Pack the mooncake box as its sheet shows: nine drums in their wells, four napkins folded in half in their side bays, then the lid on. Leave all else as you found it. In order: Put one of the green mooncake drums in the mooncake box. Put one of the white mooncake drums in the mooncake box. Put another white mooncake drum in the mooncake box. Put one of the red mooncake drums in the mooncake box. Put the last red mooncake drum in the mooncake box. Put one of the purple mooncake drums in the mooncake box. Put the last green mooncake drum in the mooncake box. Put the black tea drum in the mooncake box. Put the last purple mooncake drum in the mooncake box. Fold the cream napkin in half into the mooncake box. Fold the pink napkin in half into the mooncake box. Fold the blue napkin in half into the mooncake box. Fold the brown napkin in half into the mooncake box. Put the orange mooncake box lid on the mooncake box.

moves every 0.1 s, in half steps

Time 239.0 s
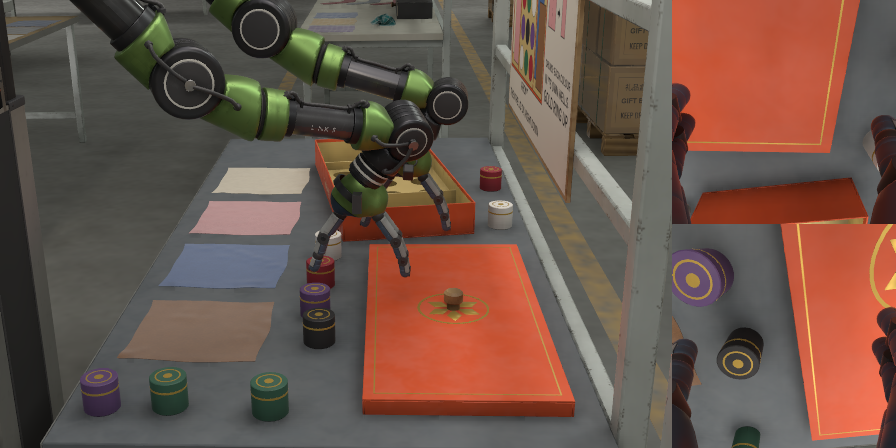C520 R507640590500600500599500487126t500425646i512574647m488574647e445558566 L530640642500600500401500513126t500575645i512426647m488426647e468552650

R497498498 L496496499
R497498498500502500500 L496498499500498500500
R499498494500506500500t500501500i500499500m500499500 L497498500500494500500t500499500i500501500m500501500
R502498491500512500500t500503501i500498501m500498501 L498498503500488500500t500497501i500502501m500502501
R505500484500518500500t500507503i500495502m500495502 L498498506500482500500t500493503i500505502m500505502
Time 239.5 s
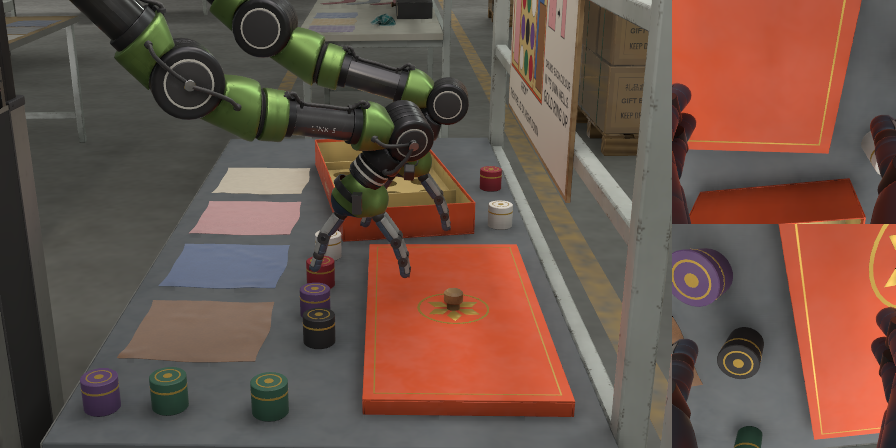C520 R508640589500600500599500484126t500426646i512573647m488573647e445558565 L530640642500600500401500510126t500574646i512427647m488427647e468551651

R510500477500526500500t500503501i500498501m500498501 L498498509500474500500t500497501i500503501m500503501
R512500471500534500500t500509503i500492502m500492502 L499498512500466500500t500490503i500508502m500508502
R513500467500542500500t500500498i500498499m500498499 L500498513500458500500t500499498i500502499m500502499
R514502463501546498500t500500498 L501498516500454500500t500499500i500501500m500501500
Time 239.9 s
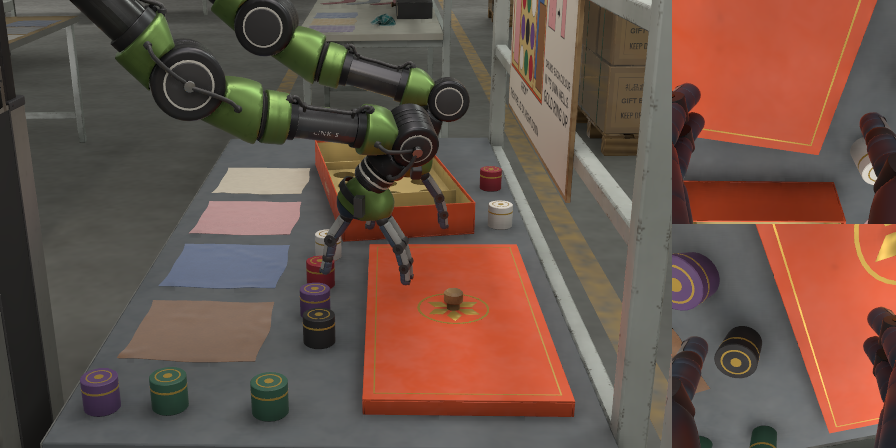C520 R510640585499600500595500468116t500433648i512567649m488567649e446558562 L531641644500600500400500493116t500566648i512433649m488433649e469551653

R515502461501548498500t500498497i500501498m500501498 L501498516500452500500t500492501i500506501m500506501
R518502461501548498500t500499500 L501498516500452500500t500501499i500499499m500499499
R518500461500548500500t500509502i500493501m500493501 L501500516500452500500t500494501i500505501m500505501
R515502461500548500500t500503500i500499500m500499500 L499500514498452499500t500504497i500498498m500498498
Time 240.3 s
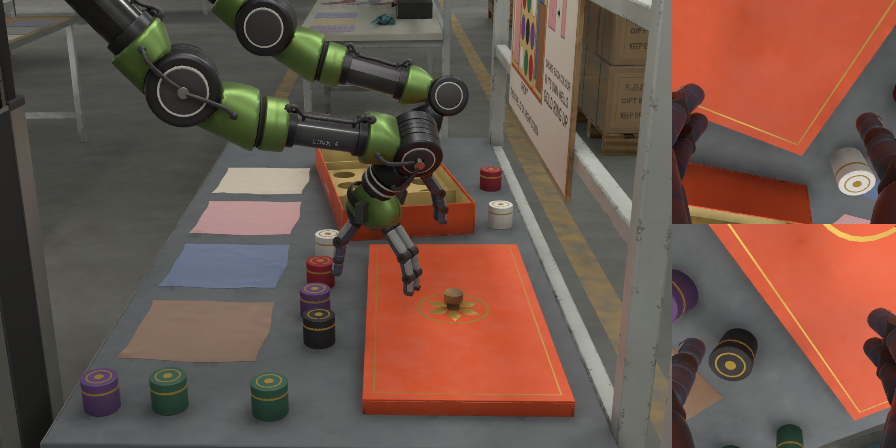C520 R513641579500600500583500444117t500432647i512566647m488566647e445559558 L532641647499600500406499467113t500565647i512435648m488435648e468552656

R508502460500548500500t500509502i500494502m500494502 L495500516498452499500t500500498i500501498m500501498
R500502457500548500500t500498498i500499499m500499499 L489498517498452499500t500501498
R490502457501548498500t500501499i500498499m500498499 L482498517501452498500t500497499i500503499m500503499
R480500454501548498500 L475500519501452498500t500496501i500503501m500503501
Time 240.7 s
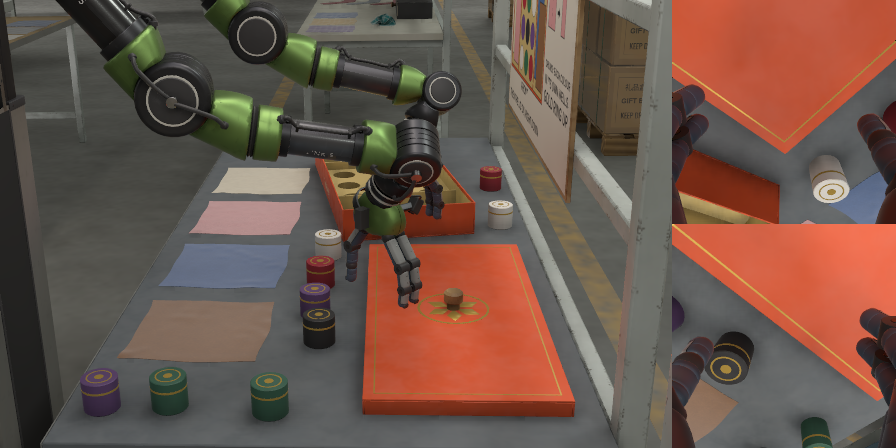C520 R514642573500600500565500424108t500437646i512562647m488562647e442562554 L531641649500600500418500443111t500564646i512436646m488436646e463557659

R468502453500548500500t500502499i500497499m500497499 L468500518500452500500t500488502i500509502m500509502
R461500452500548500500t500505501i500496501m500496501 L463502519500452500500t500497501i500503501m500503501
R457502451500548500500t500513501i500490501m500490501 L460502519500452500500t500491501i500508501m500508501
R454502452500548500500t500502500i500498500m500498500 L457502520500452500500t500502499i500500499m500500499
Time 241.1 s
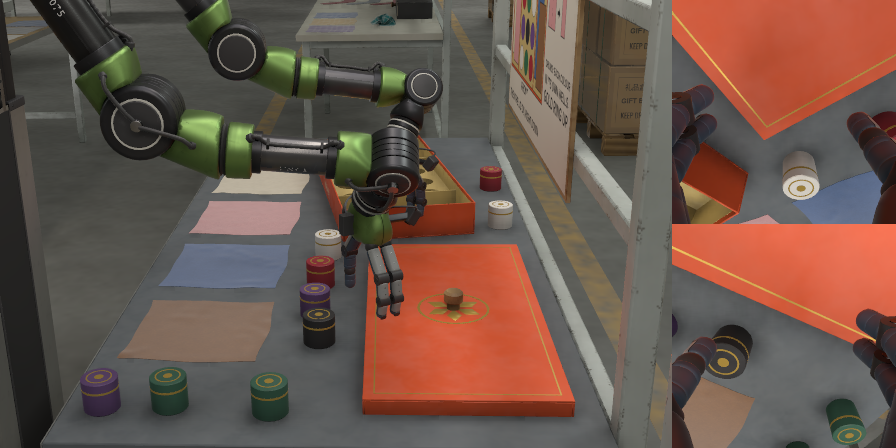C520 R509642565500600500542500409099t500442647i512558647m488558647e431569549 L526642652500600500436500423098t500557647i512442648m488442648e453564662

R454502452500548500500t500507500i500494500m500494500 L457500520500452500500t500501499i500501499m500501499
R455502450500548500500t500497499i500502499m500502499 L458500518498452499500t500500499i500500499m500500499
R455502450500548500500t500504500i500497500m500497500 L458502518498454499500t500490500i500507500m500507500
R455502450498548499500t500498499i500501499m500501499 L457502520500454500500t500498500i500502500m500502500
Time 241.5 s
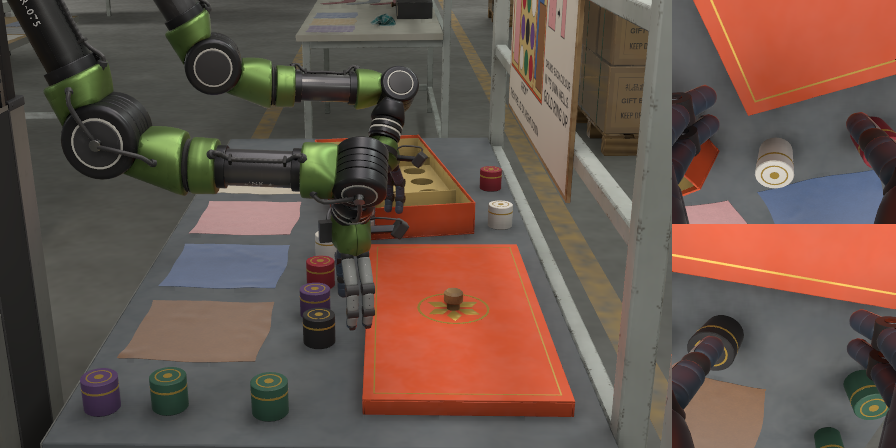C520 R502642557500600500516501401092t500445646i512555647m488555647e419574547 L519642656500600500459500409093t500554646i512445647m488445647e442571663

R454502452498548499500t500505500i500496500m500496500 L459502521500452500500t500491500i500508500m500508500
R454502452500546500500t500499500i500501500m500501500 L460502519500452500500t500501499i500499499m500499499
R454500452500548500500t500506500i500495500m500495500 L460502519500452500500t500496499i500503500m500503500
R457502451500548500500t500499500i500500499m500500499 L458502518500452500500t500502499i500500499m500500499
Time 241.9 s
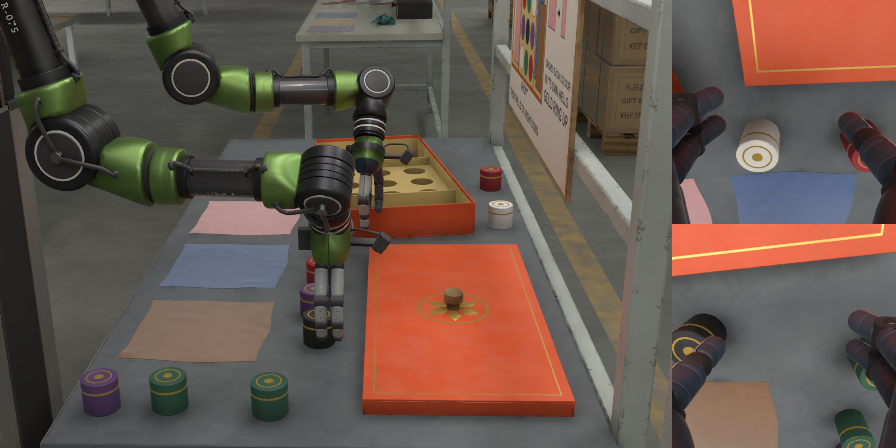C520 R495643549500600500490500401089t500447646i512553647m488553647e408577546 L513643659500600500484500401084t500550646i512449647m488449647e431575664

R455502450498548499500t500507500i500494500m500494500 L459502521500452500500i500501500m500501500
R455502450498548499500t500501499i500498500m500498500 L459502521501452498500t500501500
R454502452500548500500t500504500i500496501m500496501 L460502519501452498500i500502500m500502500
R454502452500548500500t500510499i500491500m500491500 L458502518501452498500t500499500i500501500m500501500
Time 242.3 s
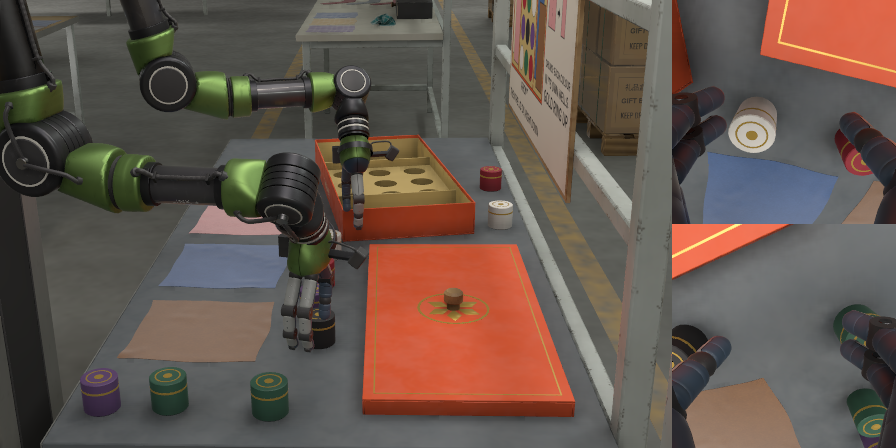C520 R488643542500600500463500407080t500451646i512549647m488549647e398579547 L507643662500600500511500401084t500550645i512450647m488450647e420578663

R454502452500548500500t500502500i500498500m500498500 L460502519500452500500t500497500i500502500m500502500
R454502452498548499500t500507500i500495500m500495500 L460502519500452500500t500490500i500507500m500507500
R455502453498546499500t500497500i500501500m500501500 L460502519500452500500t500498500i500502500m500502500
R457502454500546500500t500498500i500499500m500499500 L460502519500454500500t500490500i500509500m500509500
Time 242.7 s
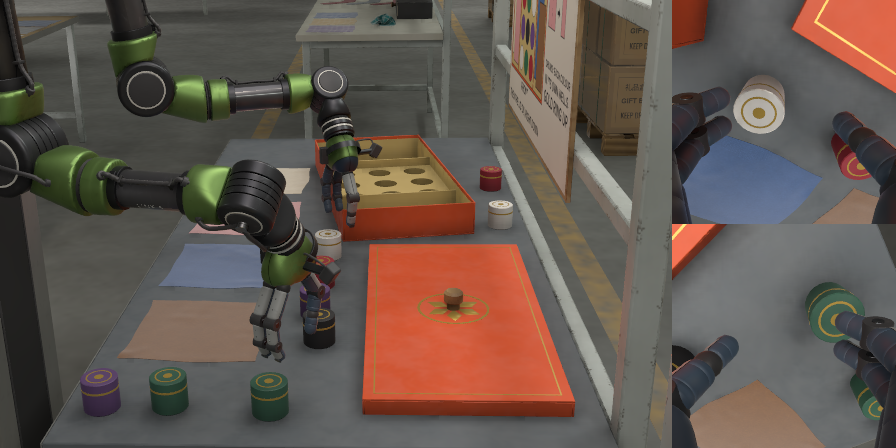C520 R481644534500600500440501420069t500458646i512544647m488544647e389580549 L501644665500600500537500407073t500544646i512454647m488454647e410579661

R460502457500542500500 L463502519500458500500t500501500i500501500m500501500
R465502463500536500500t500499500 L468502516501464498500i500501500m500501500
R472500471497528500500 L476502512501472498500i500499500m500499500
R480500480497520500500 L481500508501480498500
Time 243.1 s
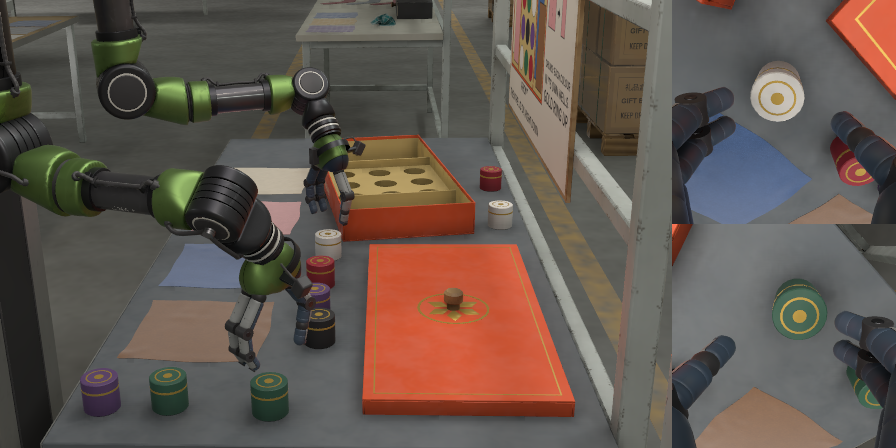C520 R475644527500600500424501435072t500455646i512544647m488544647e383580551 L495644668500600500556500417071t500544646i512456647m488456647e403580660

R487500487500514500500 L488500506500488500500
hold
hold
L498498499500498500500
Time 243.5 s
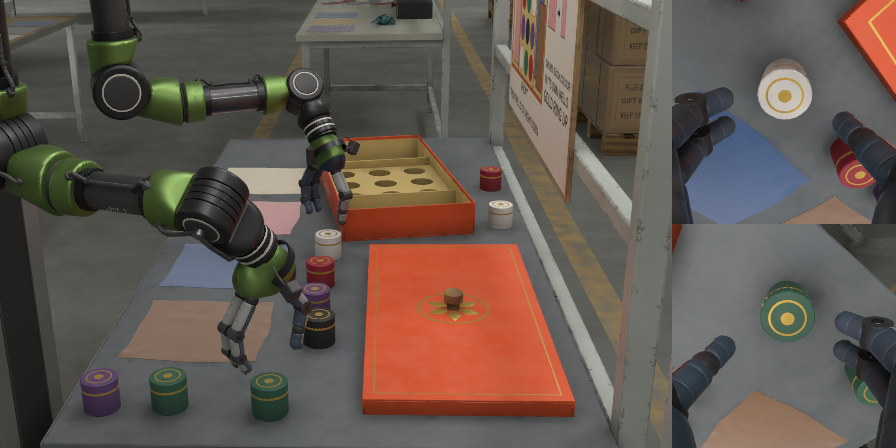C520 R474644526500600501420501439072t500455646i512544647m488544647e382580552 L494644669500600500560500420072t500545646i512456647m488456647e401580659

L498498499
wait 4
R497498500 L497498500
hold
hold
L497500500
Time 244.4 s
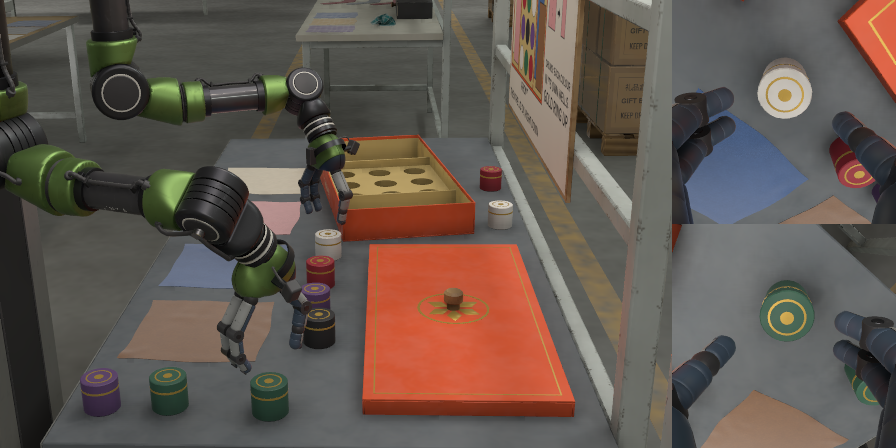C520 R474644526500600500421501439072t500455646i512544647m488544647e382580552 L494644669500600500561500421072t500545646i512456647m488456647e400580659

R497504500 L497504500
R498510499 L497510500
R497520498t500504500i500497500m500497500 L497518500
R497528498t500501500i500498500m500498500 L500528500t500499500i500501500m500501500
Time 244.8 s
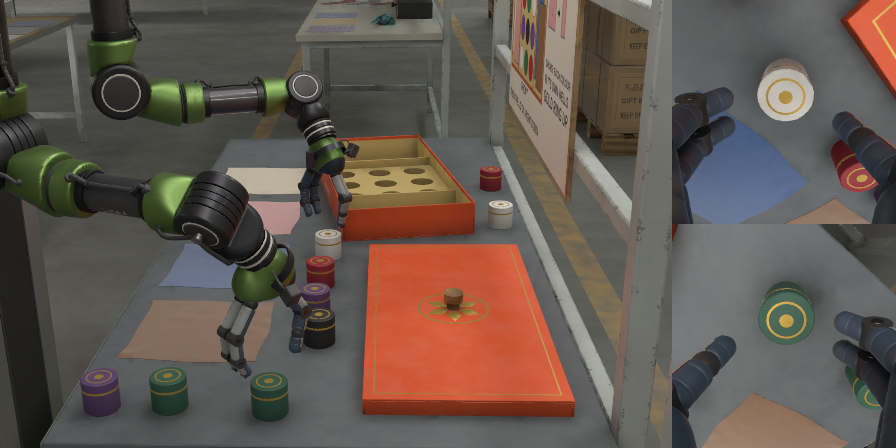C520 R474646526500600500421500439070t500456646i512543647m488543647e382580552 L494646669500600500561500421072t500545646i512456647m488456647e400580659

R497540498t500504500i500497500m500497500 L500538500t500496500i500503500m500503500
R498546496t500501500i500499500m500499500 L500546500t500499500i500501500m500501500
R498546496t500499500 L498548499t500496500i500503500m500503500
R498542496t500499500 L498544499t500501500i500499500m500499500
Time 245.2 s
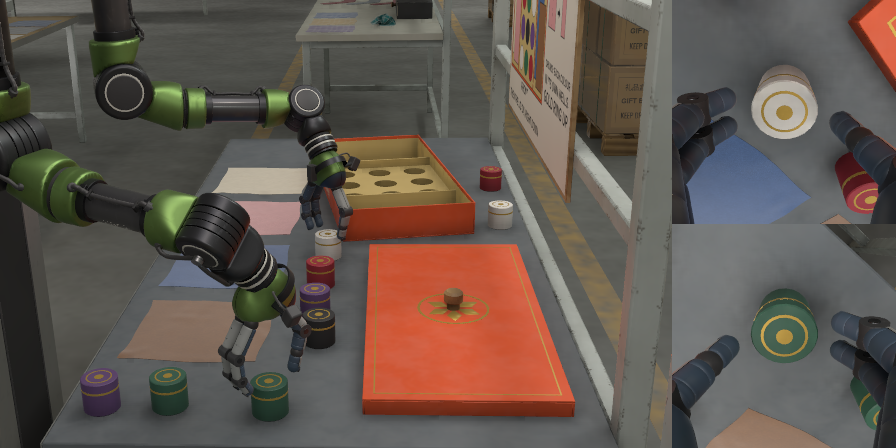C520 R473653525500600501421500439067t500457646i512542647m488542647e383580551 L494653669500600500561500421067t500542646i512458647m488458647e402580659

R497532498 L498534499i500499500m500499500
R497522498 L497522500i500499500m500499500
L497512500
R498506499
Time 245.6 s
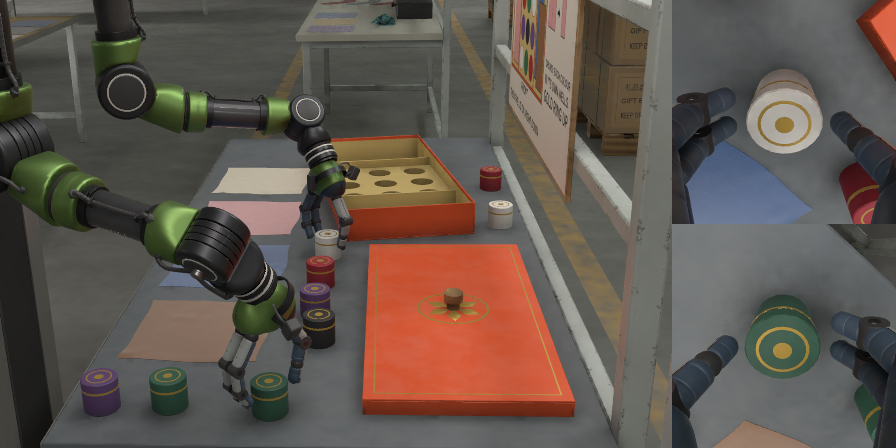C520 R473657525500600500421501439068t500457646i512542647m488542647e384580551 L494657669500600500561500421069t500543646i512458647m488458647e403580660

hold
hold
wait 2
R497498500t500505500i500495500m500495500 Lt500495500i500505500m500505500
hold
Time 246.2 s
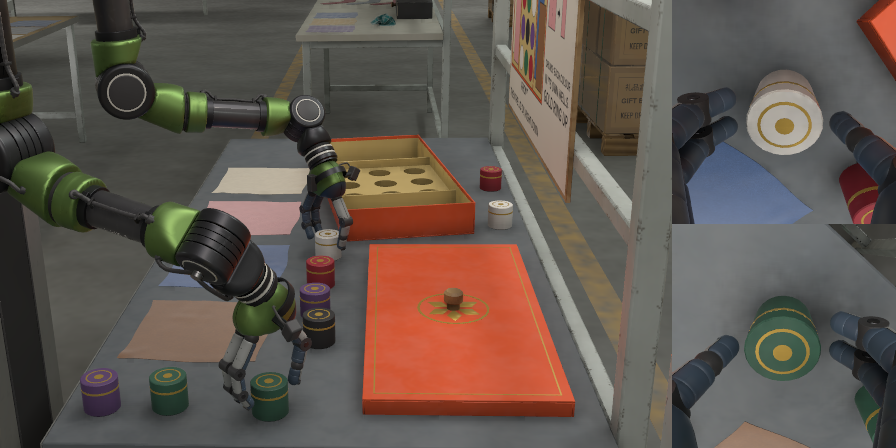C520 R473657525500600500421501439064t500459646i512540647m488540647e384580551 L494657669500600500561500421065t500542646i512459647m488459647e403580660

Rt500505500i500495500m500495500 Lt500495500i500505500m500505500
Rt500505500i500495500m500495500 Lt500495500i500505500m500505500
Rt500505500i500495500m500495500 Lt500495500i500505500m500505500
Rt500505500i500495500m500495500 Lt500495500i500505500m500505500
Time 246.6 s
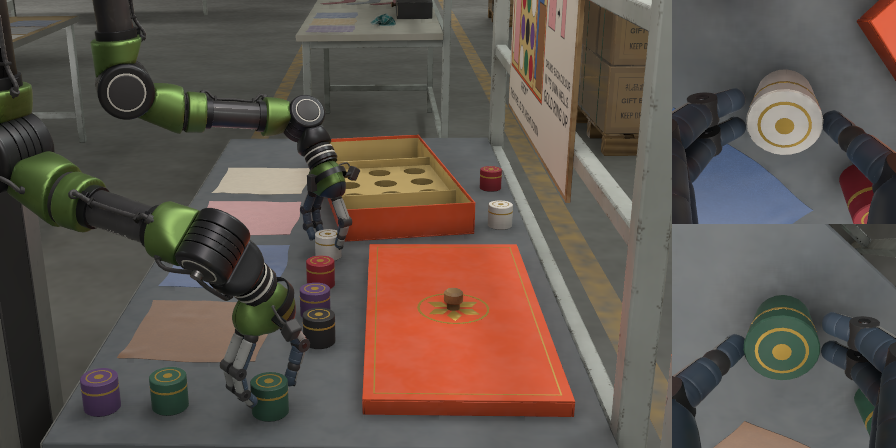C520 R473657525500600500421501439053t500464646i512535647m488534647e384580551 L494657669500600500561500421054t500536646i512465647m488465647e403580660

Rt500505500i500495500m500495500 Lt500495500i500505500m500505500
Rt500500499i500495500m500495500 Lt500495500i500505500m500505500
Rt500499500i500495500m500495500 Lt500501500i500505500m500505500
Ri500498500m500499500 Lt500501500i500501500m500505500
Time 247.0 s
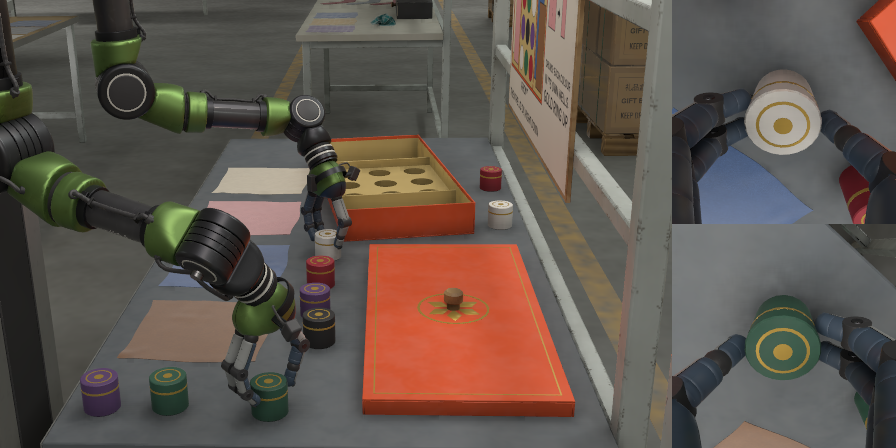C520 R473657525500600500421501439048t500465645i512530647m488530647e384580551 L494657669500600500561500421048t500534646i512469647m488469647e403580660

Rt500508499i500497499m500497499 Lt500496499i500502499m500502499
Rt500515497i500494498m500493498 Lt500488498i500506499m500505499
Rt500519495i500490497m500489497 Lt500482496i500510498m500509498
Rt500516496i500488497m500488497 Lt500483496i500512498m500511498
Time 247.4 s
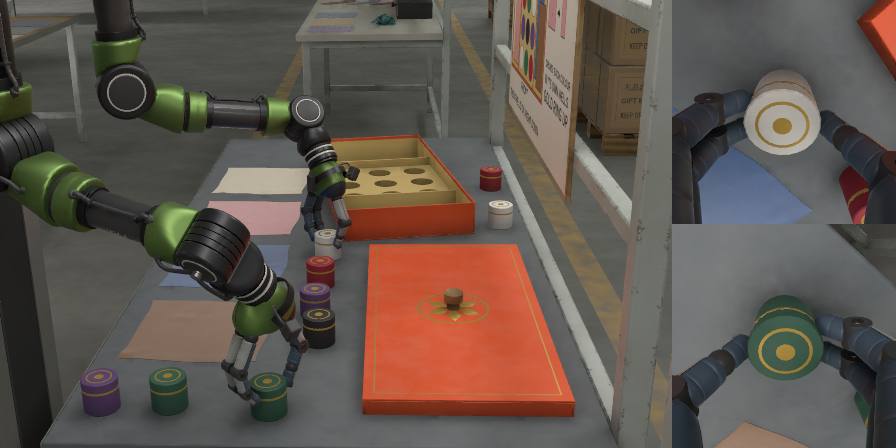C520 R473657525500600500421501439044t500469645i512530647m488531647e384580551 L494657669500600500561500421045t500531645i512469647m488470647e403580660

Ri500487497m500487497 Li500513497m500512497
Lm500513497
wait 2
R498490499 L498492499
R499480502 L498482499
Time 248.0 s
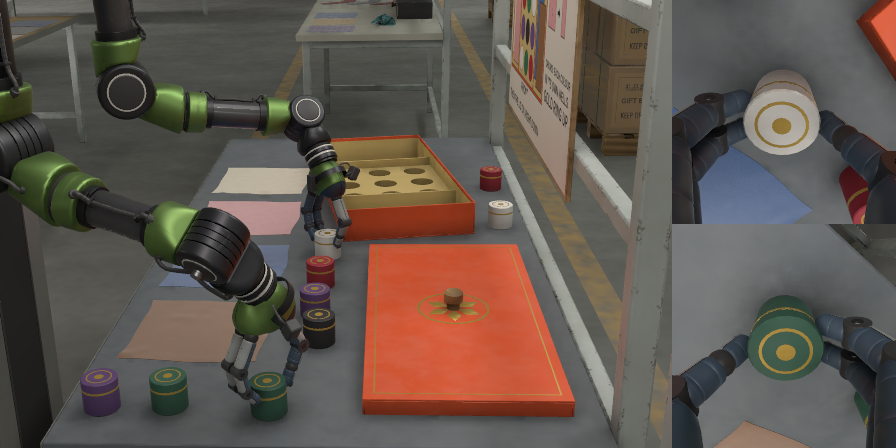C520 R473657525500600500421501439044t500469645i512530647m488531647e384580551 L494657669500600500561500421044t500531645i512469646m488470647e403580660

R499462504 L497468500500502500500
R499448512500498500500 L497456500
R499436527 L493446500500506500500
R501432544500496500500 L488440499500510500500
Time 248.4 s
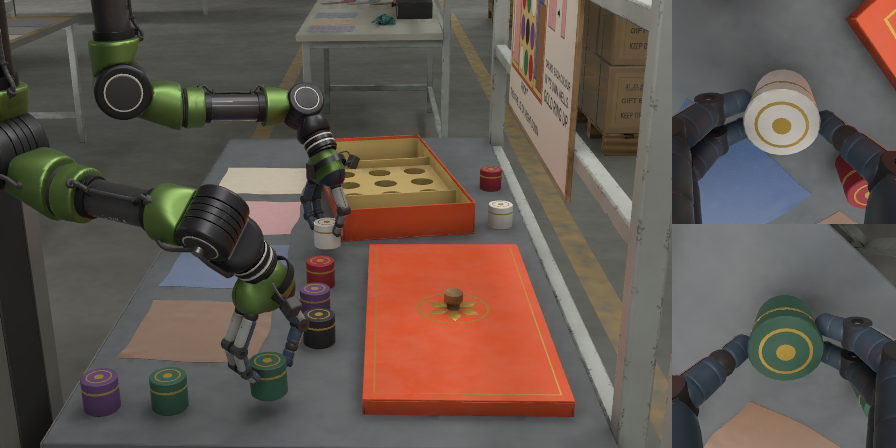C520 R473649527500600500421500439044t500469645i512530647m488531647e382580552 L494650668500600500559500420044t500531645i512469646m488470647e401580659

R502436570500494500500 L484442498500514500500
R503446588500490500500 L482450497500518500500
R504456606500490500500 L480458497500522500500
R504466619500488500500 L476466494500526500500
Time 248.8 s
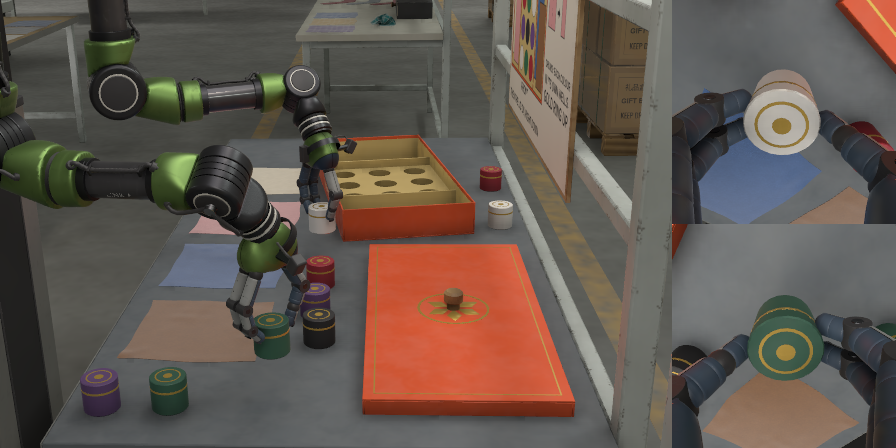C520 R474640541500600500424500435044t500469645i512530647m488531647e378579552 L491642668500600500551500414044t500531645i512469646m488470647e399580659

R505472628500488500500 L475468496500528500500
R506474630500488500500 L474470495500528500500
R504476629503488500500 L475472496500528500500
R504476622503488500500 L476474494500526500500
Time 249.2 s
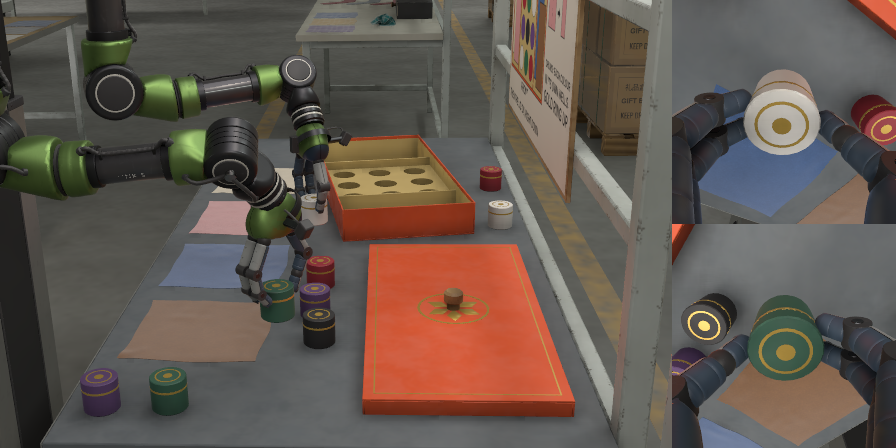C520 R475636562500600499429499430044t500469645i512530647m488531647e376579550 L487638667501600500537500407044t500531645i512469646m488470647e398580658

R503478608503490500500 L478476496499524502500
R503482591503492500500 L481480495499520502500
R503486568503494500500 L485484496499514502500
R500490546 L490488497500510500500
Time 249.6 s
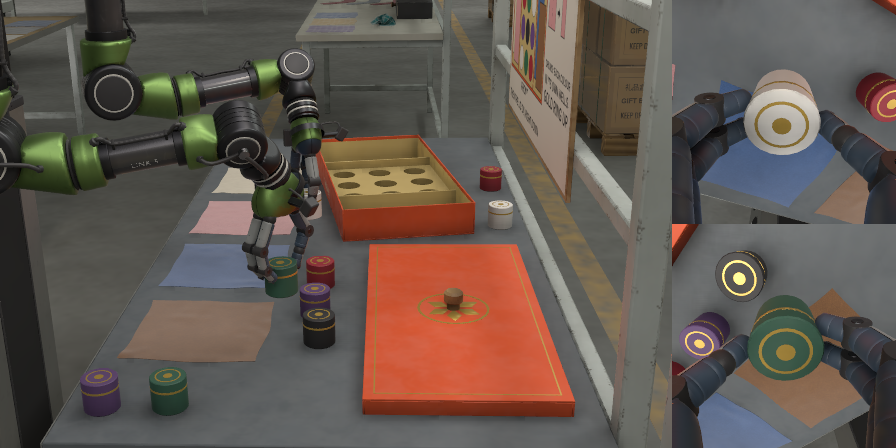C520 R476634576500600500432500427044t500469645i512530647m488531647e379579548 L485635667500600500527500404044t500531645i512469646m488470647e397580658

R498494526
R499496512500498500500
hold
hold
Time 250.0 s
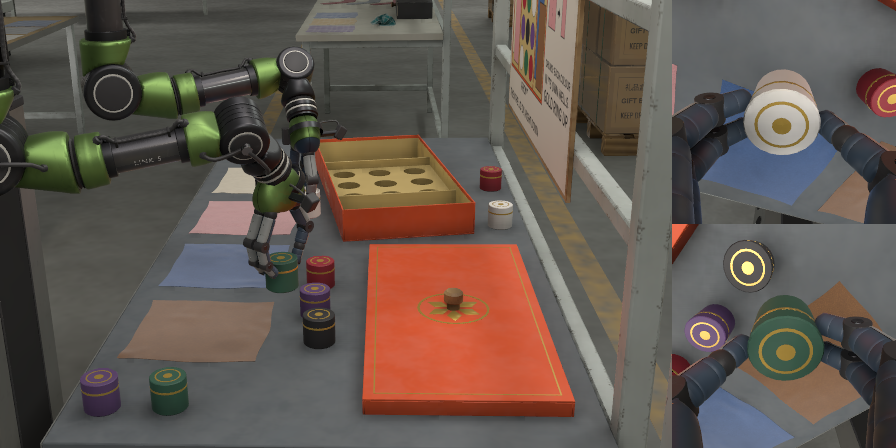C520 R476633579500600500433500426044t500469645i512530647m488531647e380579548 L484634666500600500525500403044t500531645i512469646m488470647e397580658

hold
hold
B500504500
B500511500
B501519500
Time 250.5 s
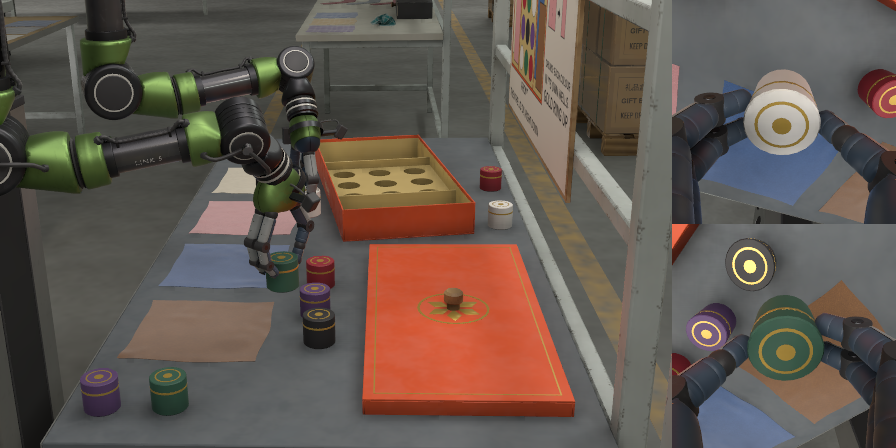C520 R477633580500600500433500426044t500469645i512530647m488531647e380579550 L484634668500600500525500403044t500531645i512469646m488470647e397580660

B501526500
B501533500
B502540500
B502546500
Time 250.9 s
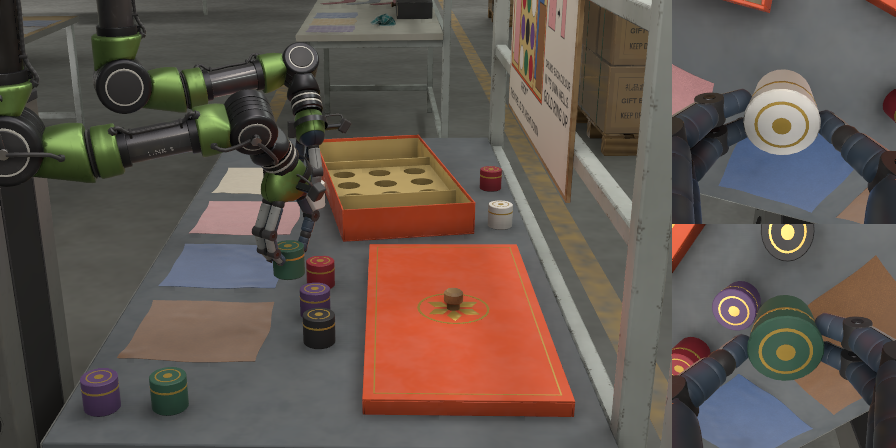C520 R479633594500600500433500426044t500469645i512530647m488531647e383579564 L487634682500600500525500403044t500531645i512469646m488470647e400580673

B502551500
B502556500
B502560500
B502563500
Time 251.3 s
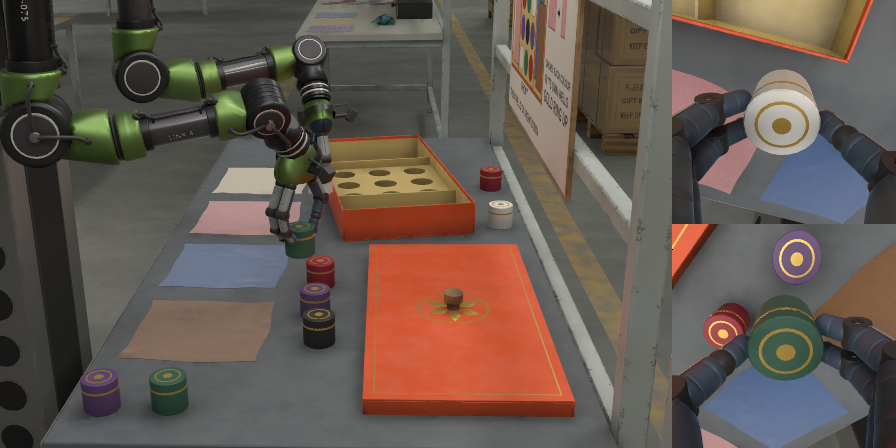C520 R483633617500600500433500426044t500469645i512530647m488531647e387579588 L491634705500600500525500403044t500531645i512469646m488470647e404580697

B502565500
B503566500
B503566500
B502565500
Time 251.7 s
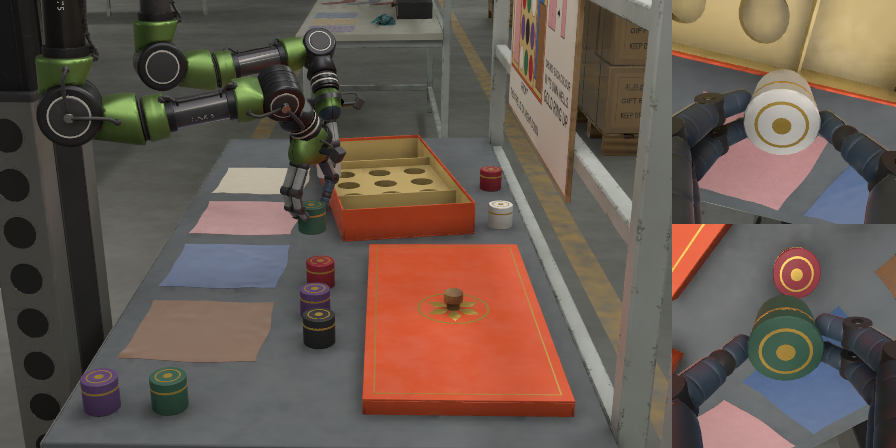C520 R488633646500600500433500426044t500469645i512530647m488531647e392579616 L496634734500600500525500403044t500531645i512469646m488470647e409580725

B502563500
B502561500
B502558500
B502554500
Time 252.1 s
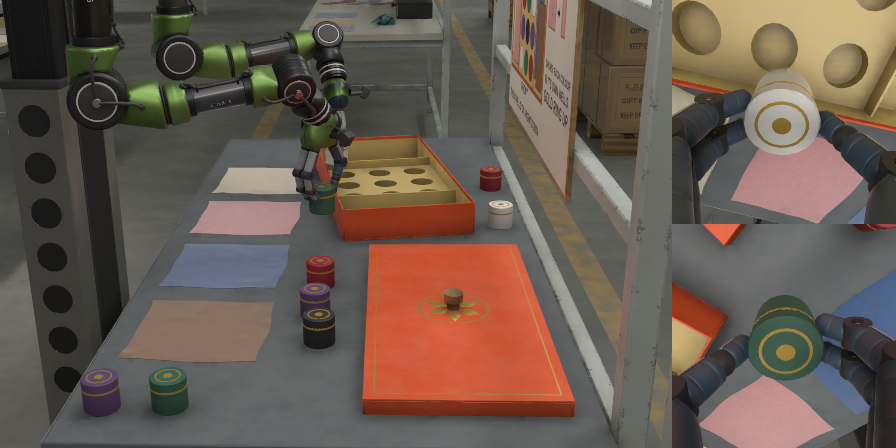C520 R492633673500600500433500426044t500469645i512530647m488531647e396579642 L500634761500600500525500403044t500531645i512469646m488470647e413580752

B502549500
B502543500
B502536500
B501529500
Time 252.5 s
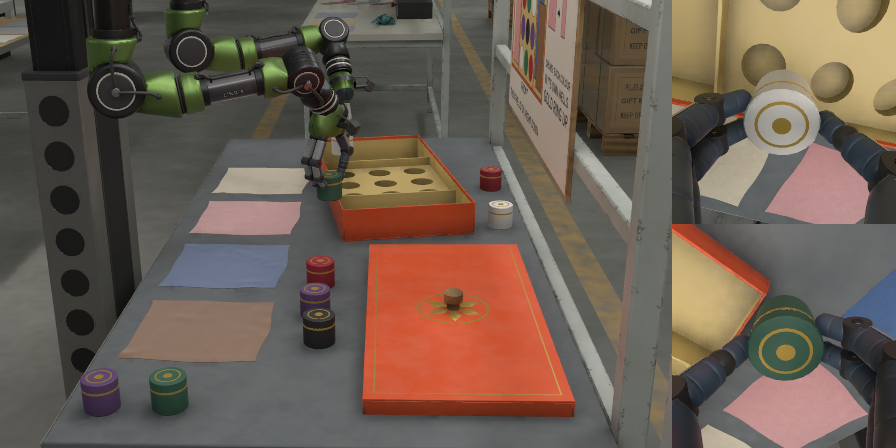C520 R496633692500600500433499426044t500469645i512530647m488531647e399579661 L504634780500600500525499403044t500531645i512469646m488470647e416580771

B501523500
B500515500
B500507500
hold
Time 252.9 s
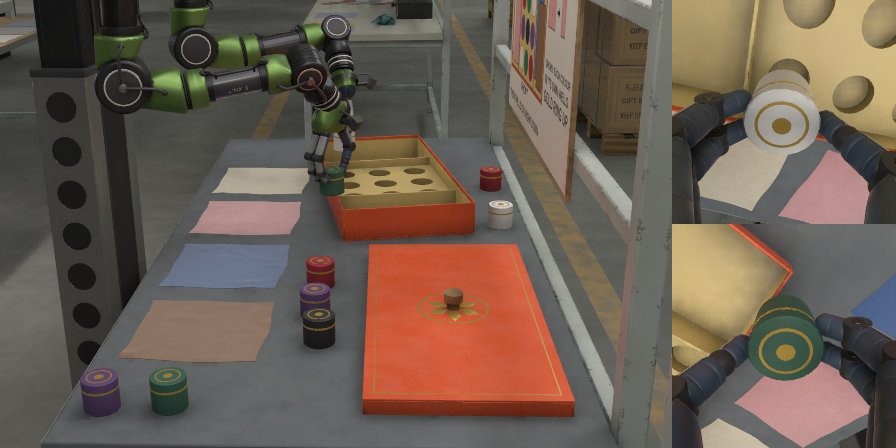C520 R497633699500600500433500426044t500469645i512530647m488531647e400579668 L505634787500600500525500403044t500531645i512469646m488470647e417580778

hold
hold
hold
hold
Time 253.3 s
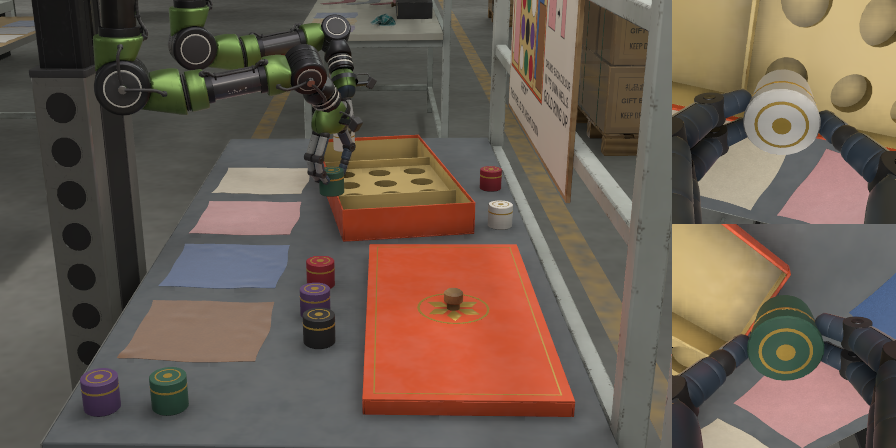C520 R497633698500600500433500426044t500469645i512530647m488531647e400579668 L505634786500600500525500403044t500531645i512469646m488470647e417580777

L497504500
L497510498
L496520495
L496530492
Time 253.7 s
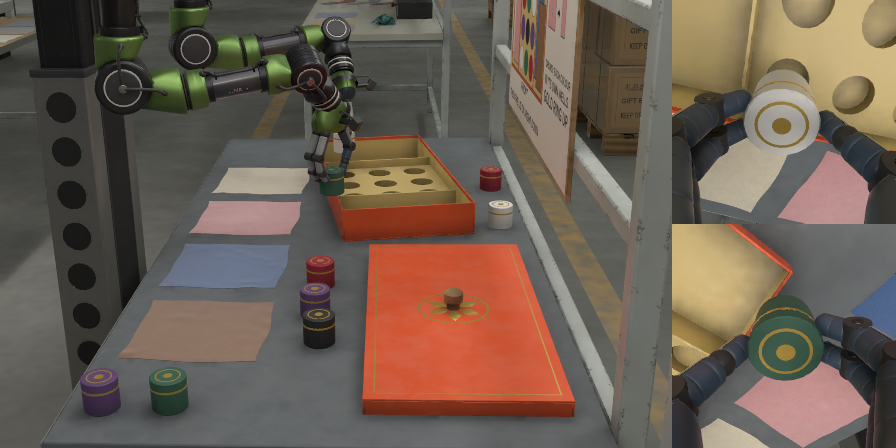C520 R497633698500600500433500426044t500469645i512530647m488531647e400579668 L505636786500600500525500403044t500531645i512469646m488470647e417580778

L496542492
L495550494
L496550495
L497546498
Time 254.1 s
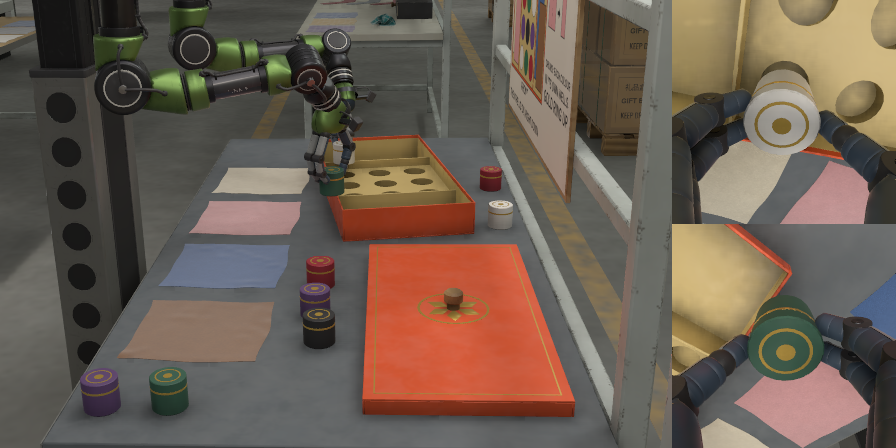C520 R497633698500600500433500426044t500469645i512530647m488531647e400579668 L504643785500600500525500403044t500531645i512469646m488470647e417580777

L498536499
Rt500514497m500486496 L498524499
L498512499
hold
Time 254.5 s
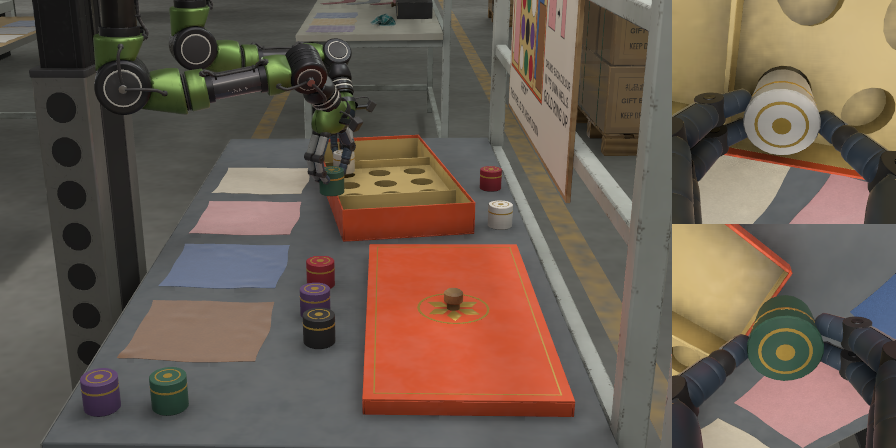C520 R497633698500600500433500426044t500469645i512530646m488530646e400579668 L504648785500600500525500403044t500531645i512469646m488470647e418580778

hold
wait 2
L498500499
L498502499
L498504499
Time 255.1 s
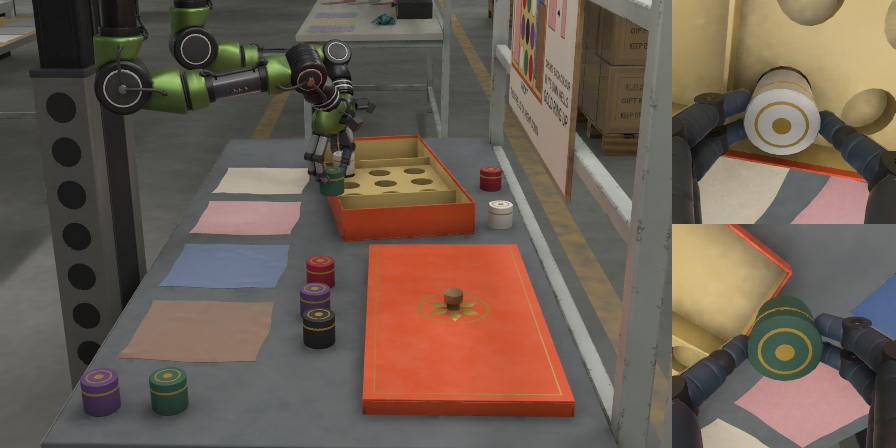C520 R497633698500600500433500426044t500469645i512530646m488530646e400579668 L504649785500600500525500403044t500531645i512469646m488470647e418580778

L497506498
L497508498
L497510498
L498512499
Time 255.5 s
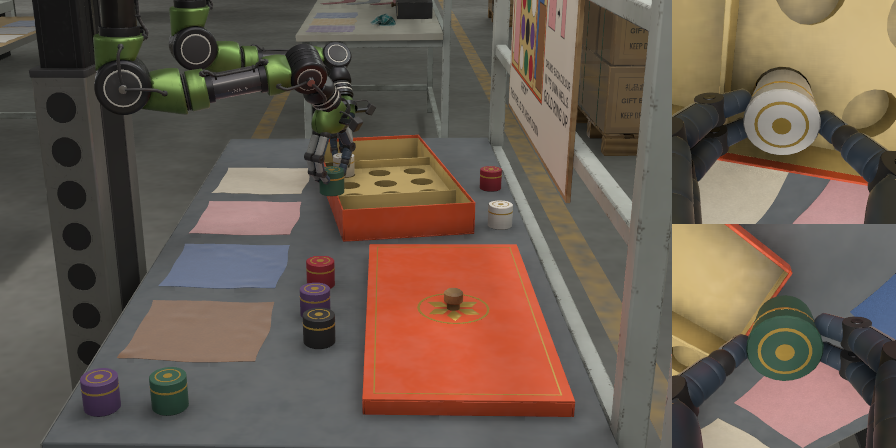C520 R497633698500600500433500426044t500469645i512530646m488530646e400579668 L504650784500600500525500403044t500531645i512469646m488470647e418580778

L498512499
L500512500
L497510500
L497512500
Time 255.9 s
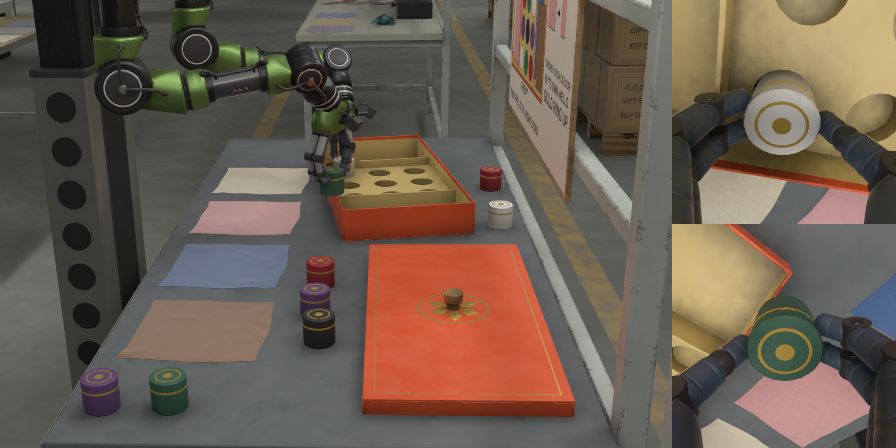C520 R497633698500600500433500426044t500469645i512530646m488530646e400579668 L504653784500600500525500403044t500531645i512469646m488470647e418580778

L497512500
L498512499
L500510500
L498508499
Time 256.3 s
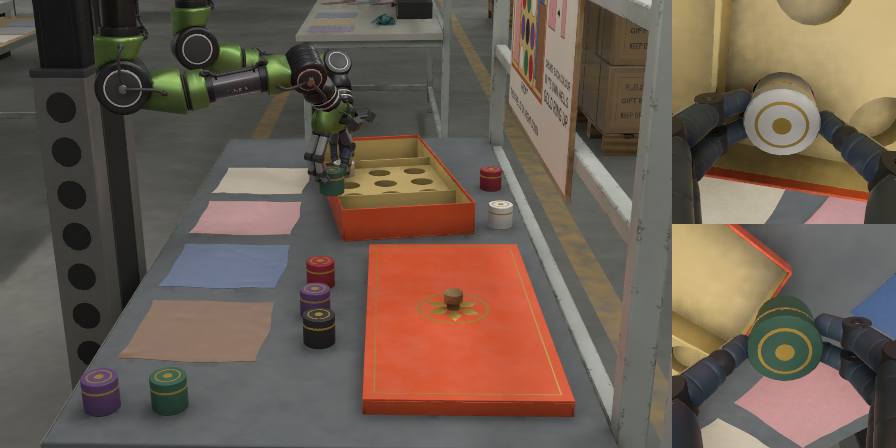C520 R497633698500600500433500426044t500469645i512530646m488530646e400579668 L504655784500600500525500403044t500531645i512469646m488470646e418580778

L498498499
hold
hold
hold
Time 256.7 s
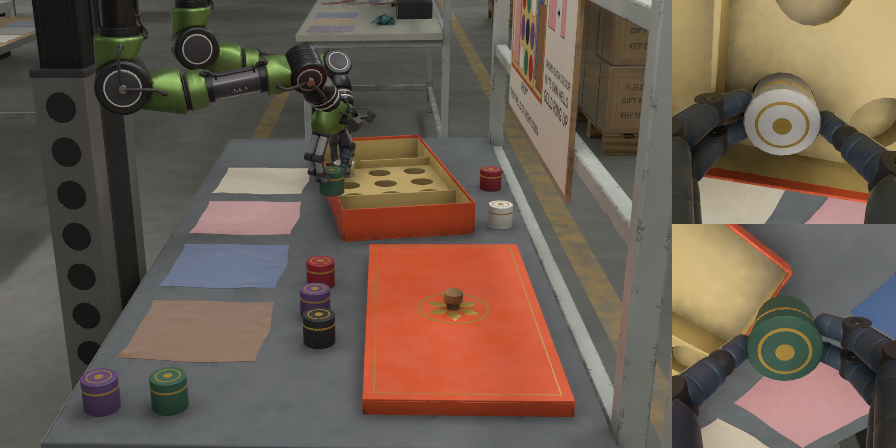C520 R497633698500600500433500426044t500469645i512530646m488530646e400579668 L504655784500600500525500403044t500531645i512469646m488470646e419580778

hold
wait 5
Lt500486497m500512497
Lt500493499i500506499m500506499
Lt500501500i500499500m500499500
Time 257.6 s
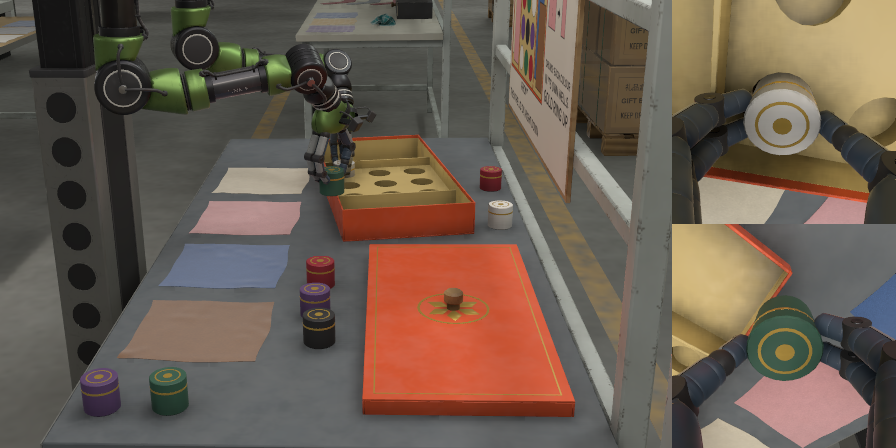C520 R497633698500600500433500426044t500469645i512530646m488530646e400579668 L504654784500600500525500403045t500531645i512469646m488470646e418580778

Lt500501500i500498500m500498500
L497500500t500502500i500497500m500497500
Lt500503500i500496500m500496500
Lt500505500i500496500m500496500
hold
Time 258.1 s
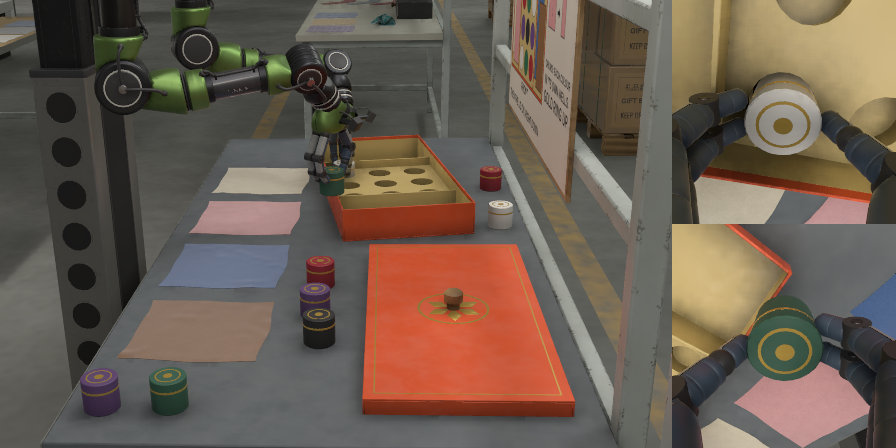C520 R497633698500600500433500426044t500469645i512530646m488530646e400579668 L504655784500600500525500403053t500535645i512465646m488466646e418580778

Lm500498500
hold
Lm500498500
L498496499t500502500i500498500m500497500
R498498503 L498494499t500501500i500499500m500499500
R500500513500498500500 L500484500t500502500i500497500m500498500
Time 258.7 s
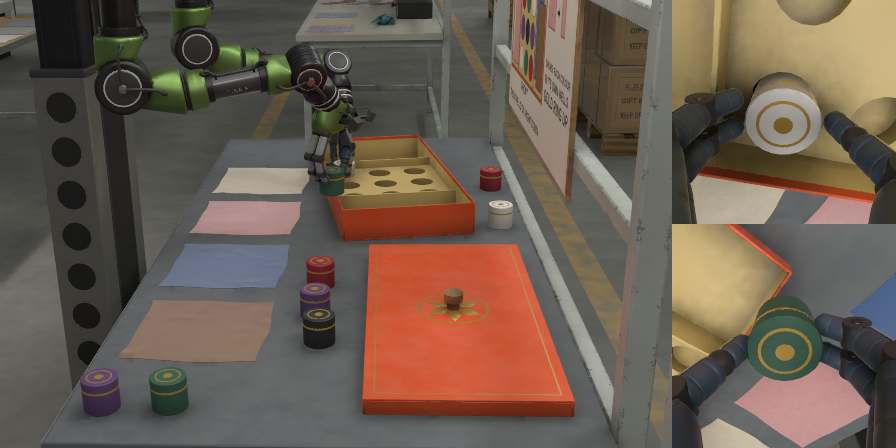C520 R497633698500600500433500426044t500469645i512530646m488530646e400579668 L504654784500600500525500403059t500539645i512463646m488462646e418580778

R502500527500496500500 L500470503t500501500i500499500m500499500
R506502548500490500500 L507456510500494500500t500502500i500497500m500497500
R508504569500486500500 L515446519500490500500t500501500i500499500m500499500
R512504593500480500500 L527442534500482500500t500503500i500497500m500497500
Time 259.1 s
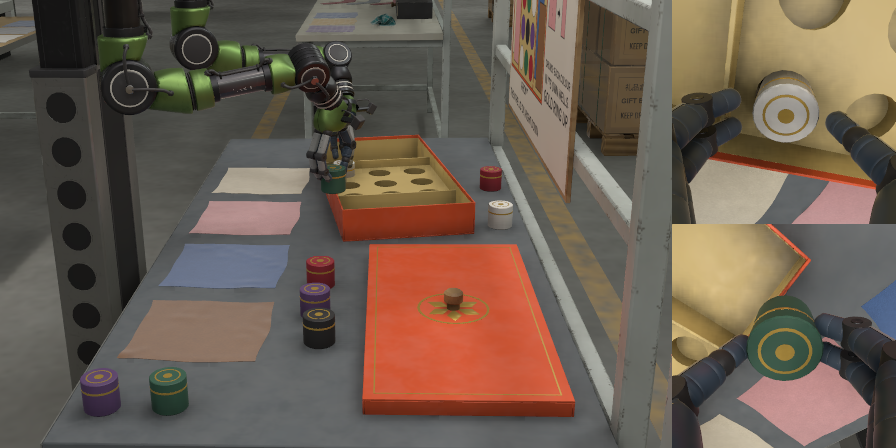C520 R498634705500600500436499423044t500469645i512530646m488530646e403580668 L505649785500600500527500404062t500540645i512461646m488461646e418580778

R515504612501474498500 L539444548500474500500t500501500i500499500m500499500
R516502626501468498500 L551452562500466500500t500503500i500498500m500497500
R519502633501462498500 L561460575500460500500t500501500i500499500m500499500
R519500636502460501500 L568468582500456500500t500502500i500498500m500498500
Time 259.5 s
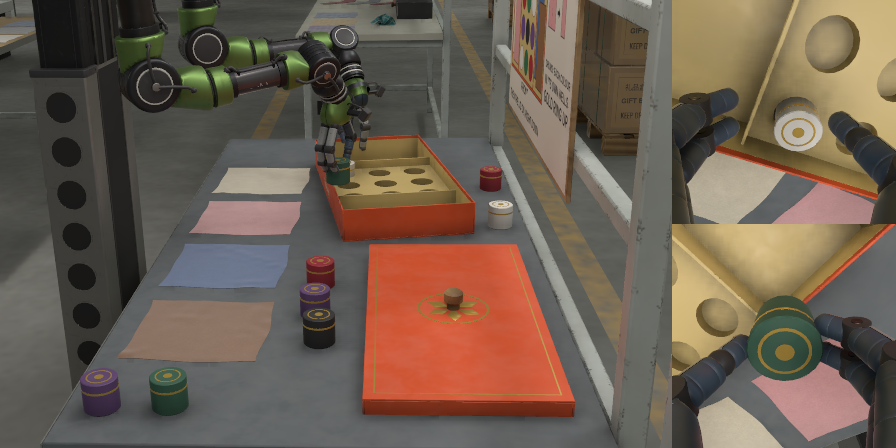C520 R501635723500600499449499414044t500469645i512530646m488530646e413579672 L513641794500600500543500410066t500542645i512459646m488459646e424580780

R518500637502460501500 L568472585502454501500t500501500i500499500m500499500
R517500635502460501500 L569474584502452501500t500502500i500498500m500498500
R517500632501462498500 L568474582500454500500t500501500i500499500m500499500
R516498621501464498500 L563474576501458498500t500502500i500498500m500498500
